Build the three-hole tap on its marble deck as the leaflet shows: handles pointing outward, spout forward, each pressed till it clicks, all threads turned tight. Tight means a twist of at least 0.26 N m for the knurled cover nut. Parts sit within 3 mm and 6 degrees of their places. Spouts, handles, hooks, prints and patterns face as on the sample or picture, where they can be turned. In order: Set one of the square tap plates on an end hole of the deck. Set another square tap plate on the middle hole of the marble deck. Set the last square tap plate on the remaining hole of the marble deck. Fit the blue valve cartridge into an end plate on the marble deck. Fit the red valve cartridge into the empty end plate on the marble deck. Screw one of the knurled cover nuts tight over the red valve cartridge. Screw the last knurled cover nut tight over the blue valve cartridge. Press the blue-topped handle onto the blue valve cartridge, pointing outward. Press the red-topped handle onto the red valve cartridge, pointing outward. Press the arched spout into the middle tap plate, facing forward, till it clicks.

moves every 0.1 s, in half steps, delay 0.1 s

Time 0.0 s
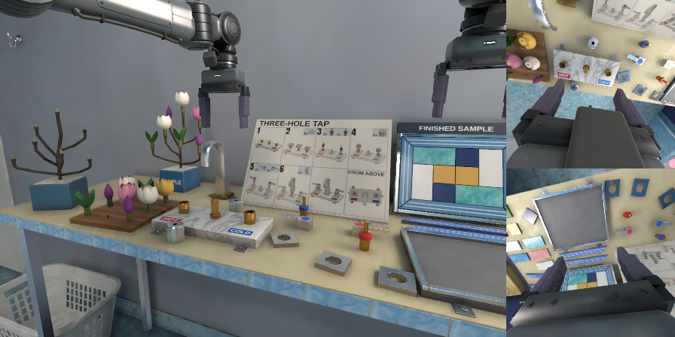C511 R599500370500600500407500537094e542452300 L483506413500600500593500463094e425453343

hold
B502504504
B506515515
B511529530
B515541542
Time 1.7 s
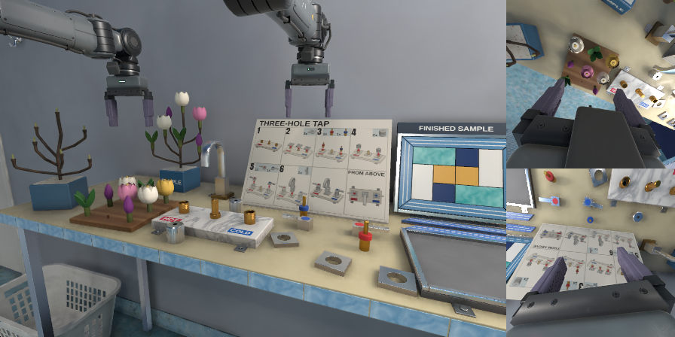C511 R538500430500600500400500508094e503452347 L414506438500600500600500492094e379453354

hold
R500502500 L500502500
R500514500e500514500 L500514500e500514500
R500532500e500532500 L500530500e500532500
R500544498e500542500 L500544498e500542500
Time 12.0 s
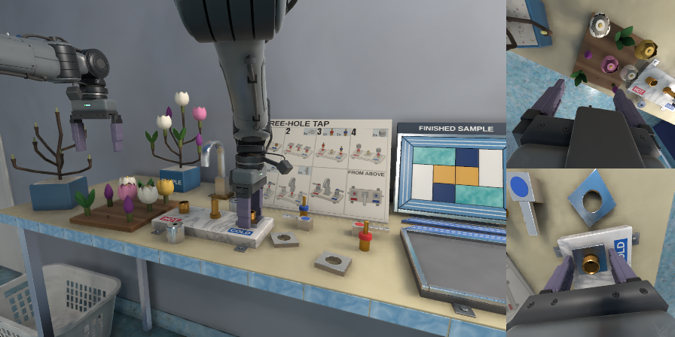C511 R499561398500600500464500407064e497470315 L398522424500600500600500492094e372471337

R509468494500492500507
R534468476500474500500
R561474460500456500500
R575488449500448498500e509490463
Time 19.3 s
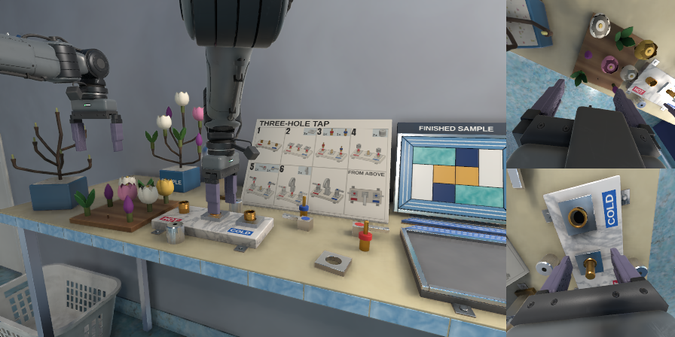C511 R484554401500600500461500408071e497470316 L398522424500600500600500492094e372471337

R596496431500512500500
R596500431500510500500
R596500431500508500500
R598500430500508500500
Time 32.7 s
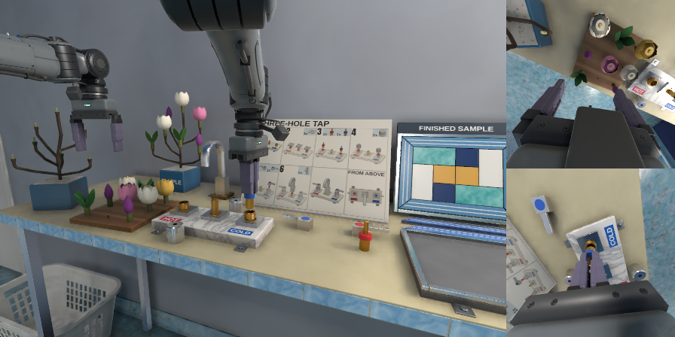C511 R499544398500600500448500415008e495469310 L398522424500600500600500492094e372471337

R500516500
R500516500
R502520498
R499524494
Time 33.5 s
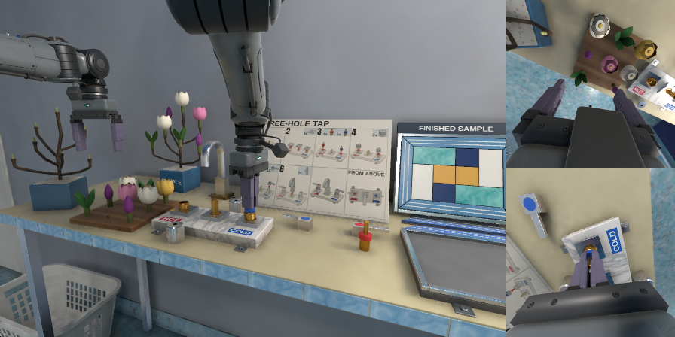C511 R499552398500600501448501415008e496469311 L398522424500600500600500492094e372471337

R498524490
R499528488
R499530486
R499532486
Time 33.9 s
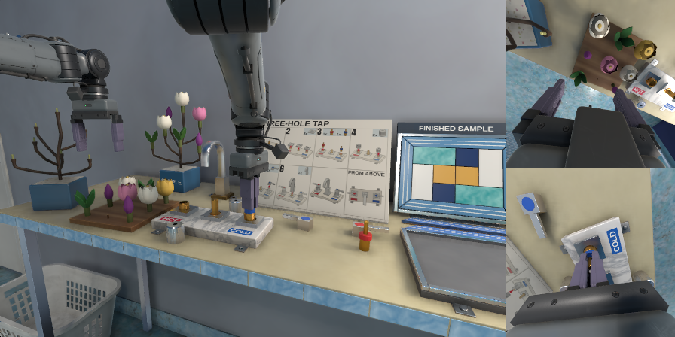C511 R499553398500600500448500415008e495469312 L398522424500600500600500492094e372470337

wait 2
R499516494
R500504500498500500519
R498500502
hold
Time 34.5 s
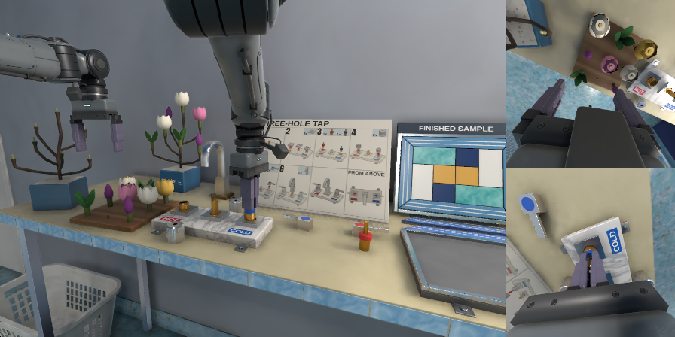C511 R499553398499600500448499415008e495469312 L398522424500600500600500492094e372471337

hold
R500500500 L500500500
hold
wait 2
R500484500
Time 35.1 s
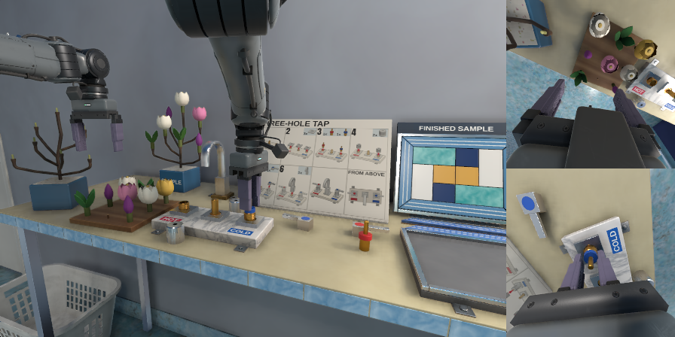C511 R499553398500600500448499415027e495469312 L398522424500600500600500492094e372471337

R504466499
R521456493502498500500
R542456485500496500500
R570470475500488498500
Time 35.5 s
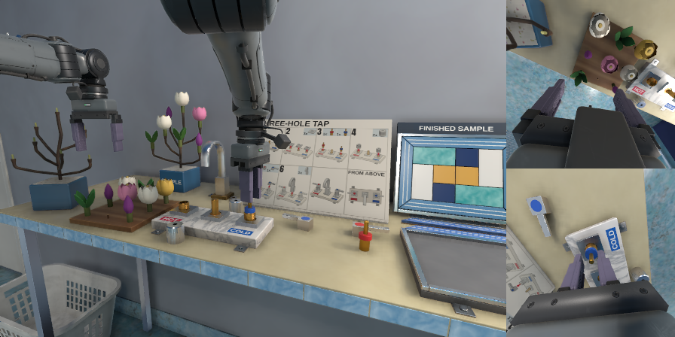C511 R501546398500600500448500414027e495469310 L398522424500600500600500492094e372471337

R591486468500482500500
R605496464500482500500
R605500464500482500500
R605500464500482500500
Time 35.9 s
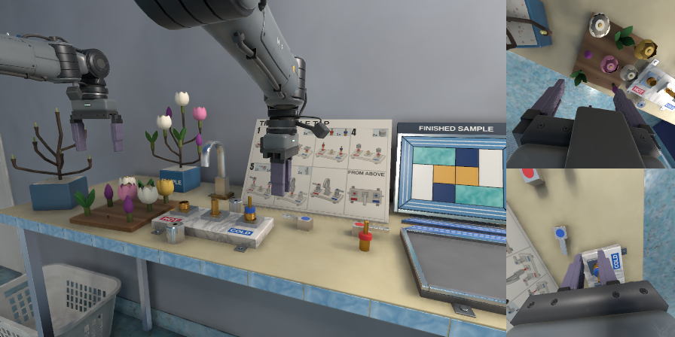C511 R519542391500600500458500409027e490468308 L398522424500600500600500492094e372471337

R603500464500484498500
R603504464500482498500e509506531
R601506464500480500500e517506533
R588512469500484500500e528504527
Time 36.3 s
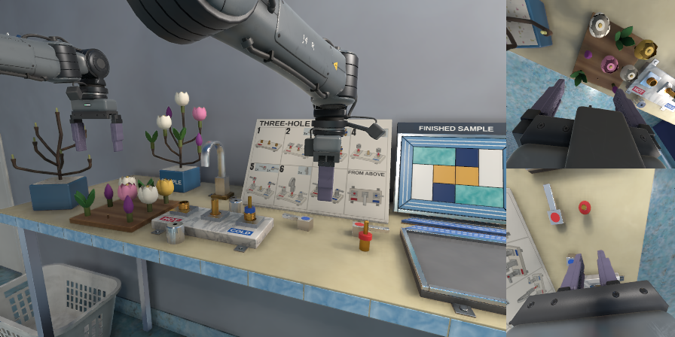C511 R542542383500600500471500404027e489469314 L398522424500600500600500492094e372471337

R572518474500490498500
R548522484
R525524493500498498500
R508518498
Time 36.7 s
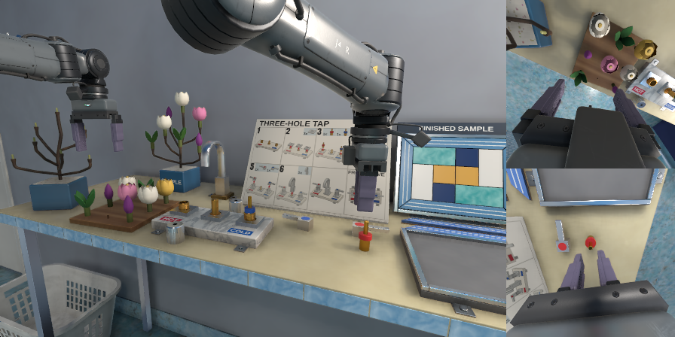C511 R558546377500600500479500402027e495470319 L398522424500600500600500492094e372470337

R502510498
hold
hold
hold
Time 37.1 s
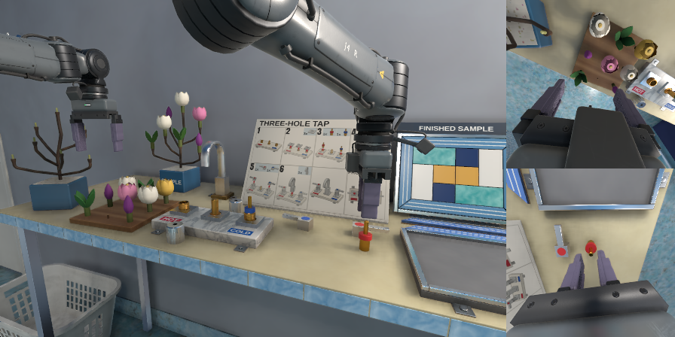C511 R559549377500600500480500402027e497470318 L398522424500600500600500492094e372470337

R500512500
R502526498
R502534498
R502538498
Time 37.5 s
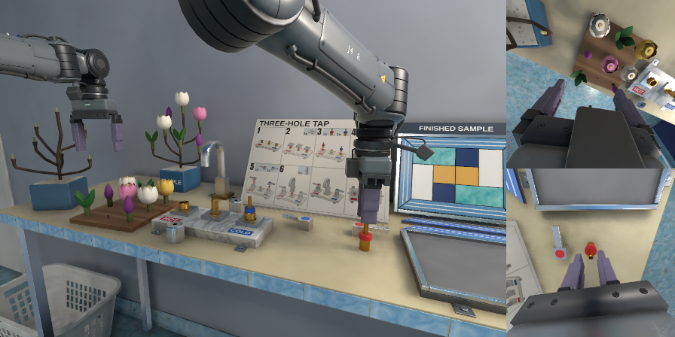C511 R559552377500600500480500402027e499470317 L398522424500600500600500492094e372470337

R500532498
R500522500
hold
R500502500
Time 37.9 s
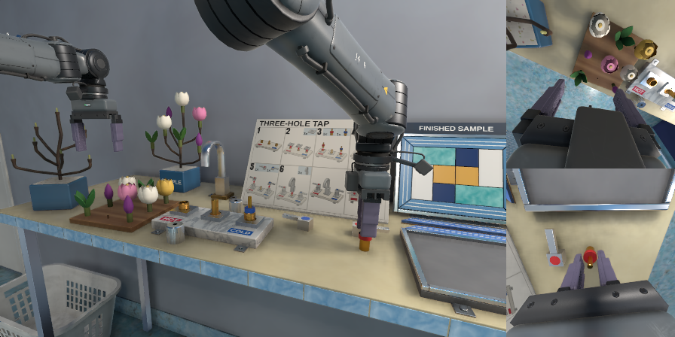C511 R559558376500600500480500402027e503469317 L398522424500600500600500492094e372470337

R500500500
R500500500500500502473
hold
hold
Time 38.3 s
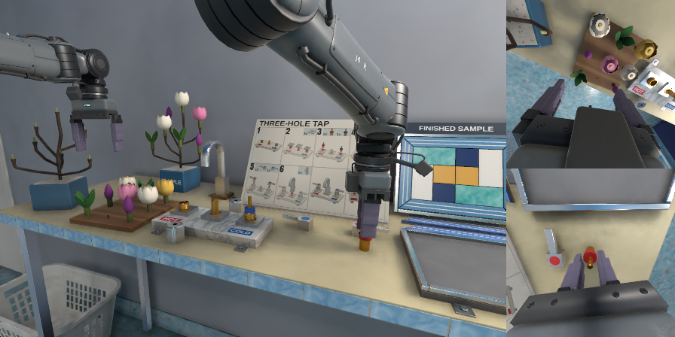C511 R559558376500600500480500402027e503469317 L398522424500600500600500492094e372470337

hold
R500502500
hold
hold
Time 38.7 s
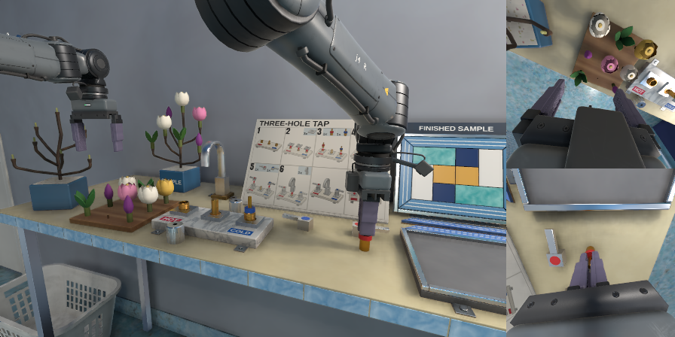C511 R559558377500600500480500402008e503469317 L398522424500600500600500492094e372470337

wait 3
R496486501500498498500
R487470507500496498500
R465466526500488500500
R440470545500480502500
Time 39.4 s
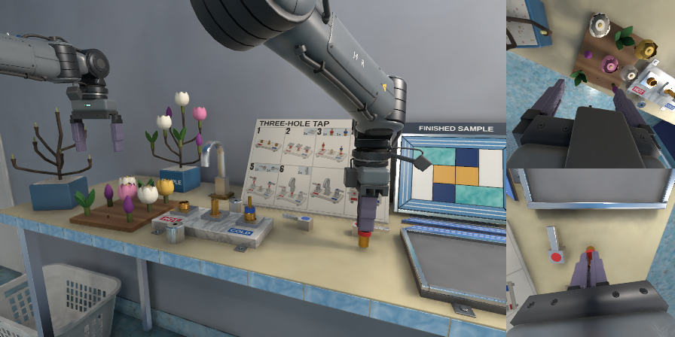C511 R558555377501600500481500402008e501469316 L398522424500600500600500492094e372470337

R419474560500474500500
R405476565500470500500
R401478564500468500500
R399480562500468502500
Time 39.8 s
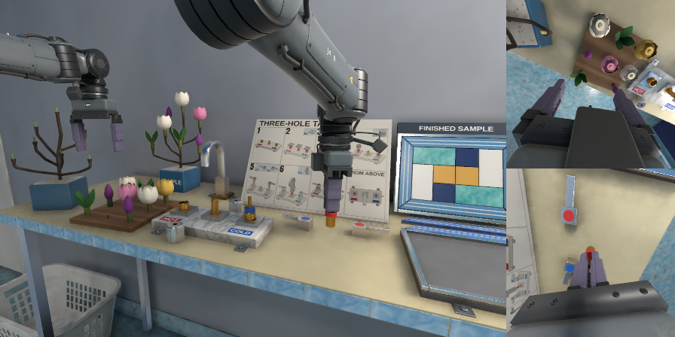C511 R541549389501600500500500400008e498469316 L398522424500600500600500492094e372470337

R396480557500470502500
R393478553500472500500
R391480548500470500500
R391480544500470502500
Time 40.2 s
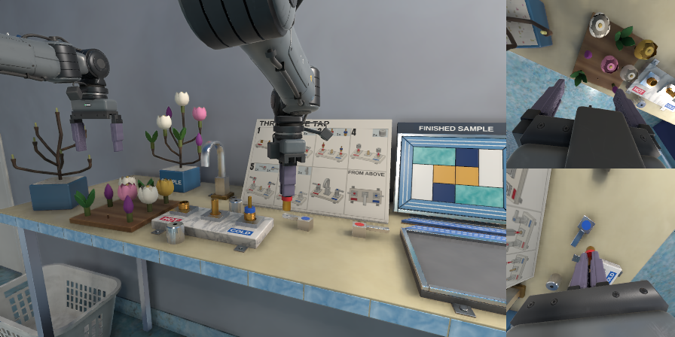C511 R518545402501600500523500403008e499470318 L398522424500600500600500492094e372470337

R387478538500470502500
R385478535500470502500
R383478529500470500500
R382480523500470500500
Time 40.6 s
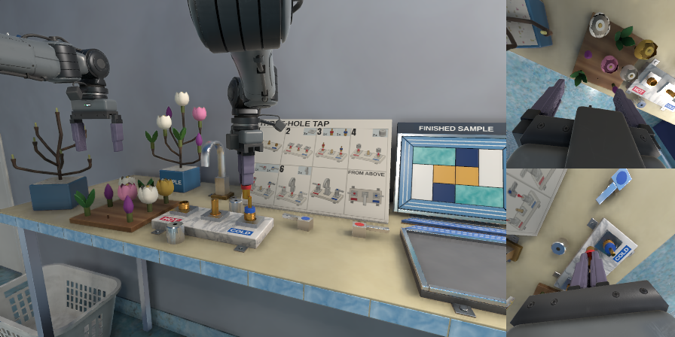C511 R493540410500600500545500411008e499470323 L398522424500600500600500492094e372470337

R385480516500470500500
R386484514500468502500
R398500511498470502500
R416516510498476500500e485498534
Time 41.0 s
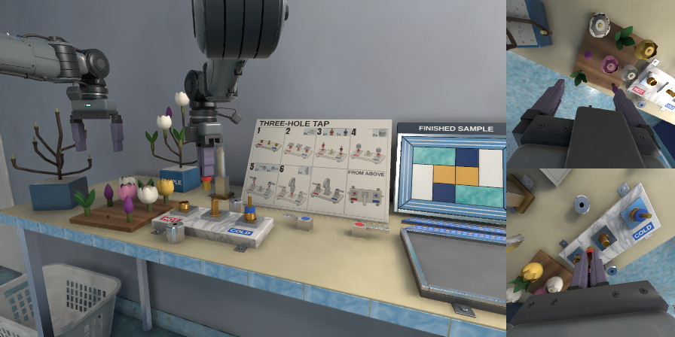C511 R468536414500600500565500424008e496470331 L398522424500600500600500492094e372470337

R448526505500484500500e495498524
R476532501500492502500
R494524501500496502500
R498512500
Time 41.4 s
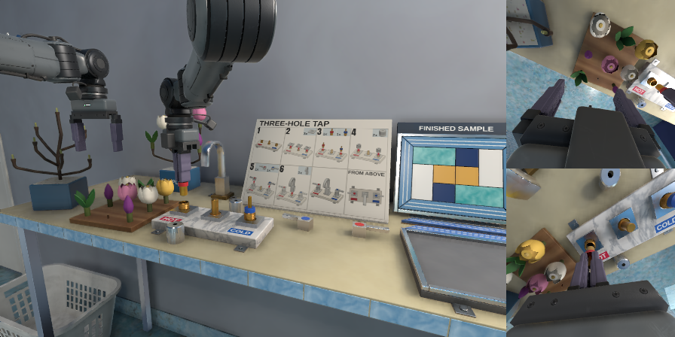C511 R455542416500600499575499433008e495470338 L398522424500600500600500492094e372470337

hold
hold
hold
R500506500
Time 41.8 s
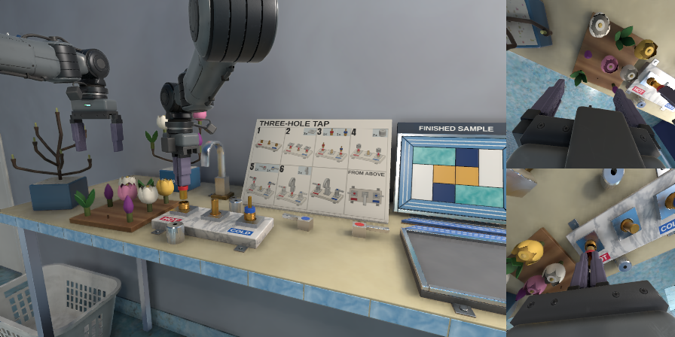C511 R455543416500600500575500434008e495470338 L398522424500600500600500492094e372470337

R498514498
R500518500502500500500
R502516500
R503520497
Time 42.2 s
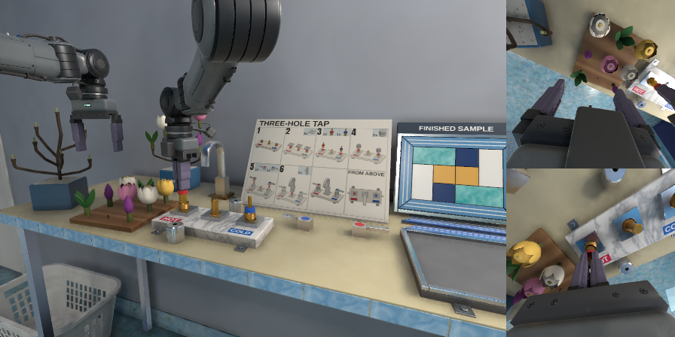C511 R455546416500600500575500434008e496470339 L398522424500600500600500492094e372470337

R503526493
R503526493
R503524493
R503522493
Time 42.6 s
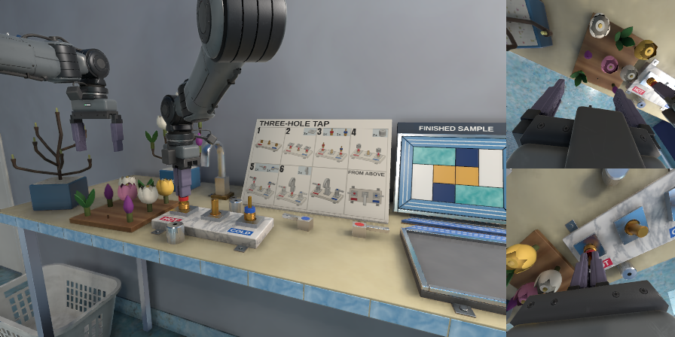C511 R455551415499600501575501434008e497470340 L398522424500600500600500492094e372470337

R503522493
R504522491
R504526489
R505530487
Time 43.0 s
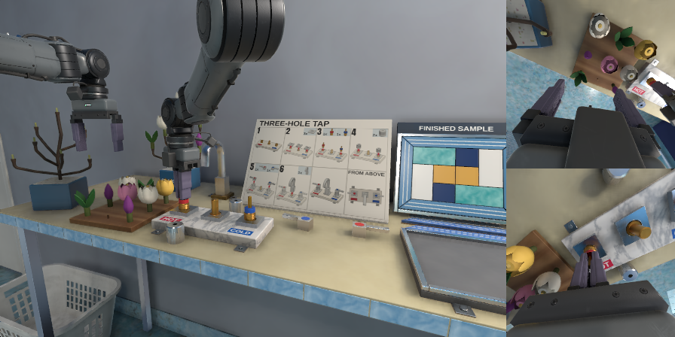C511 R455552415500600500575501434008e497469341 L398522424500600500600500492094e372470337

R505532485
hold
hold
R503516493
R500502500498500500519
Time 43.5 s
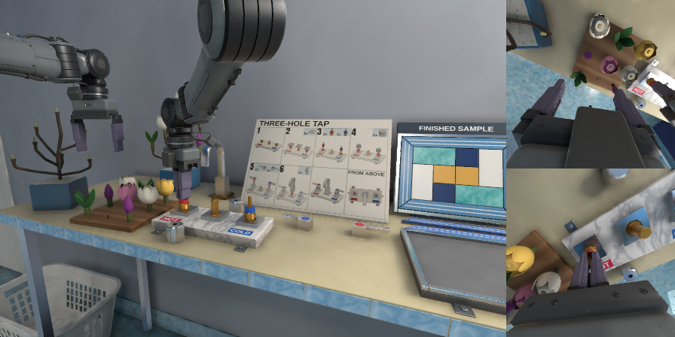C511 R455552415500600501575501434008e497469341 L398522424500600500600500492094e372470337

R498500500
R498498500500500500500
hold
hold
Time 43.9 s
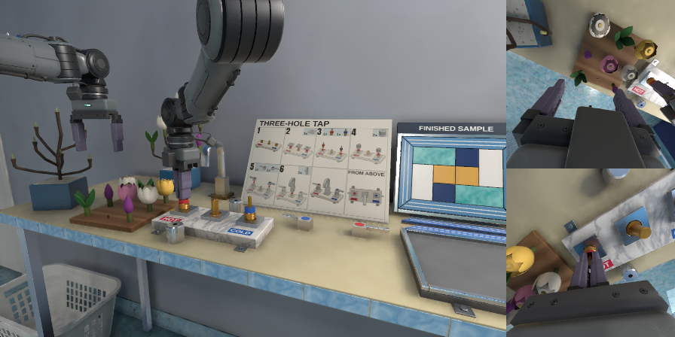C511 R455552416500600500575500434015e497470341 L398522424500600500600500492094e372471337

hold
hold
hold
R500484500
R502466502500498500529
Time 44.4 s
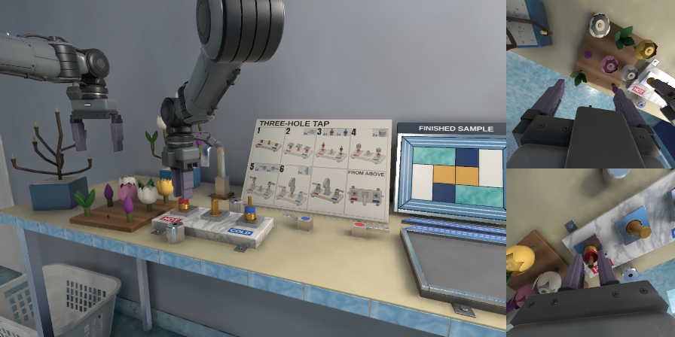C511 R455552416500600500575500434027e497469341 L398522424500600500600500492094e372470337

R518454508500488500500
R540454516500476500500
R565474527500452498500
R583502534500430498500
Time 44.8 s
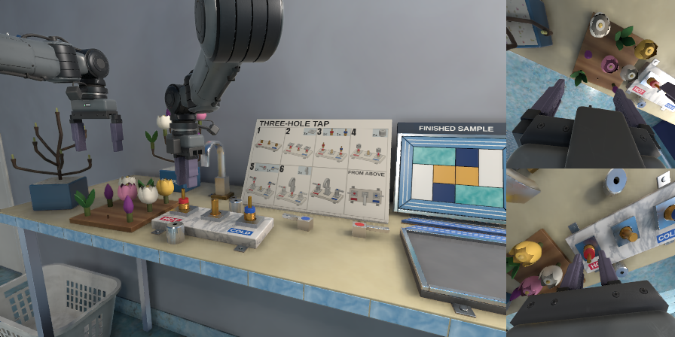C511 R459543417500600501581501441037e497470339 L398522424500600500600500492094e372470337

R594520539500424500500
R594528537498430500500e549486547
R580532532498444500500
R563536526500458500500
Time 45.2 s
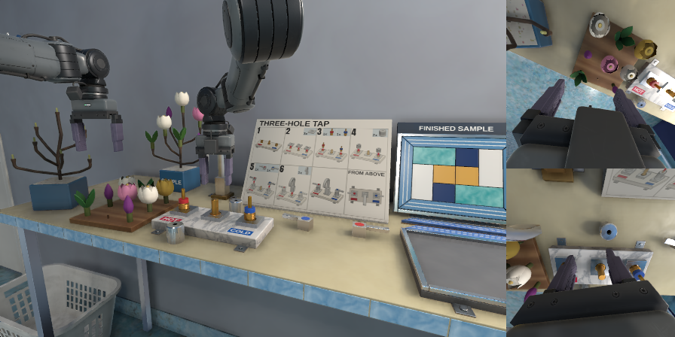C511 R478546425500600500600500491056e505468347 L398522424500600500600500492094e372470337

R543534518500474500500
R522530510500486500500
R505520503
R500510500
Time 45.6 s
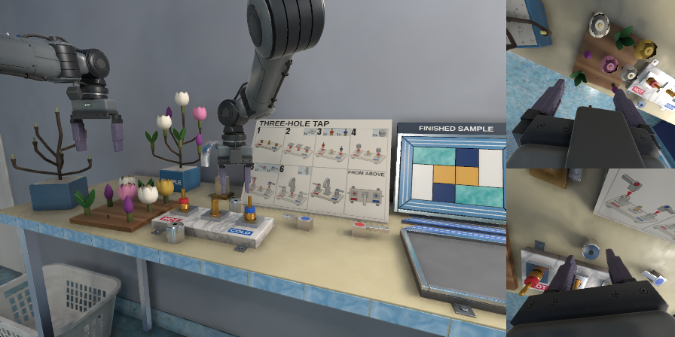C511 R488553429500600500599500514056e513464355 L398522424500600500600500492094e372470337

hold
hold
hold
R500500500500498500500
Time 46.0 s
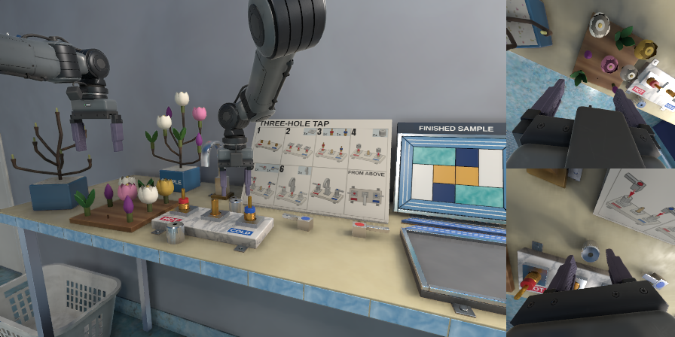C511 R488554429500600500599500514056e513464356 L398522424500600500600500492094e372470337

hold
R500502500
R500512498
R500524500
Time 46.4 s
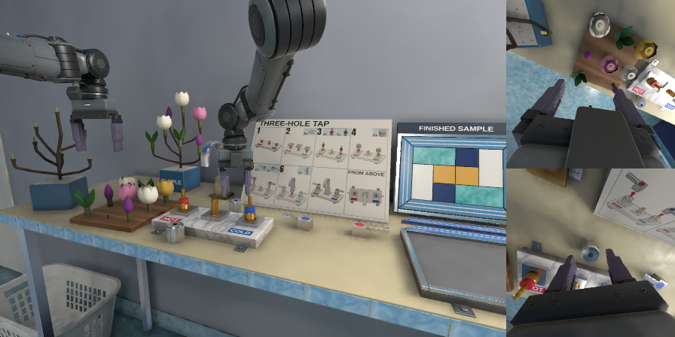C511 R488555429500600500599500515056e513464356 L398522424500600500600500492094e372470337

R500534500
R498538500
R500534498
R500522500
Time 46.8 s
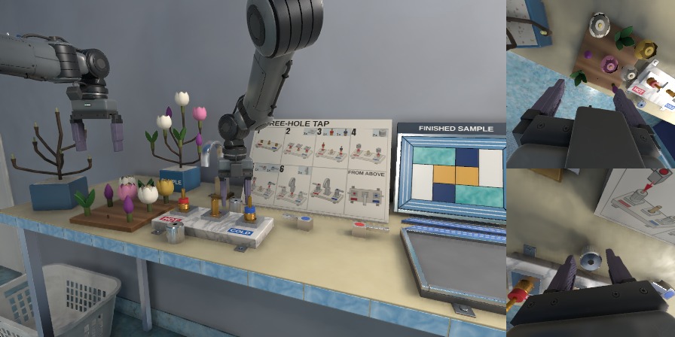C511 R488562429500600500599500515056e513463358 L398522424500600500600500492094e372470337

R500510500
hold
hold
R500500500500500500470
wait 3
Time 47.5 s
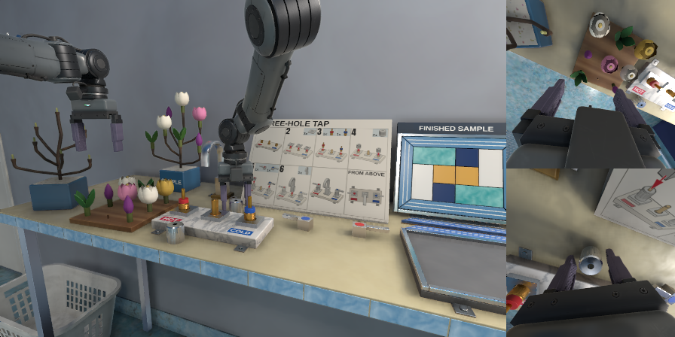C511 R488564429500600500599500515056e512462360 L398522424500600500600500492094e372470337

hold
hold
hold
hold
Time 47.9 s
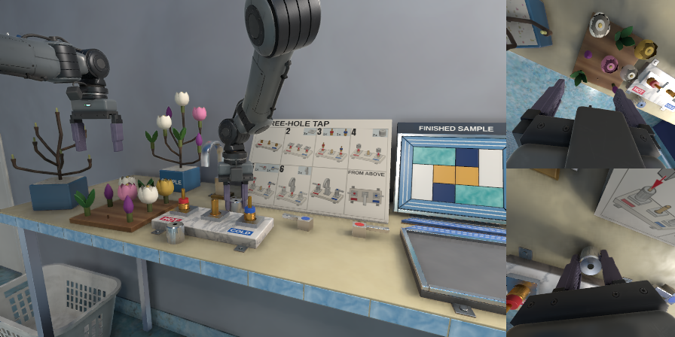C511 R488564429500600500599500515037e512462360 L398522424500600500600500492094e372470337

R500502500
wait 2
R500484500500498500500
R498466498500492500500e508506480
R487444495500478500500
R471430488500464500500
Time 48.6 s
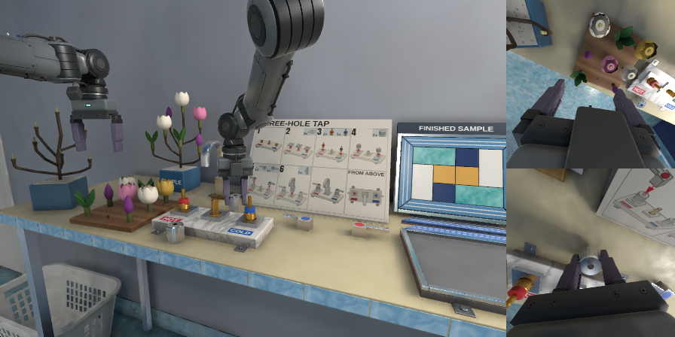C511 R488559429500600500598500520037e513463358 L398522424500600500600500492094e372471337

R449426480500444500500
R428430470500428500500
R411438464498424500500e467508499
R406450463498426500500e454508504
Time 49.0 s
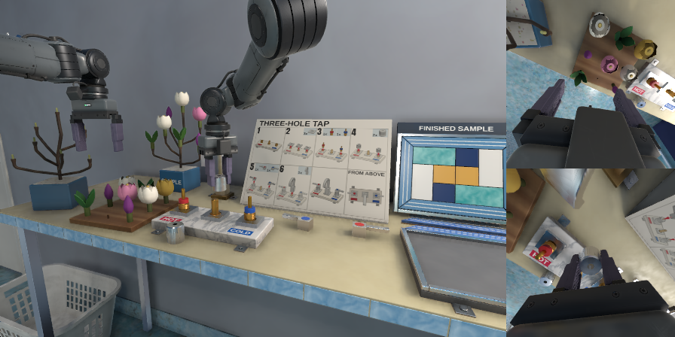C511 R475544424500600501579499561037e513464355 L398522424500600500600500492094e372471337

R411464466498432500500e457504511
R424476471500440500500e468500513
R447496481500460500500
R469512488500480500500
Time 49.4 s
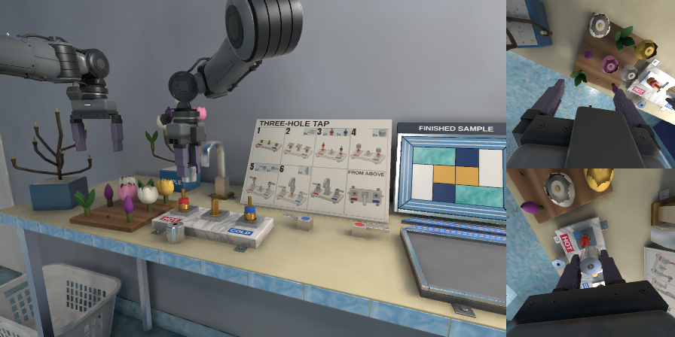C511 R457537417500600501543499590037e505465356 L398522424500600500600500492094e372471337

R487514495500492500500
R498510498500496500500
hold
hold
